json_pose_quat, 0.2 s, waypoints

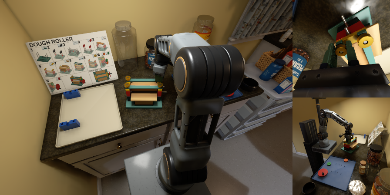R 468 -88 143, 0 0 -100, -79 62 0, 25. Base. Camera 12 142 602, 59 -20 -78, -32 -95 0
{"arm": {"position": [0.468, -0.088, 0.143], "rotation": [0.000, 0.438, -0.899, 0.002], "gripper": 0.025}, "base": [0.000, 0.000, 0.000]}

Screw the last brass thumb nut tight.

{"arm": {"rotation": [0.000, 0.431, -0.902, 0.002], "gripper": 0.037}}
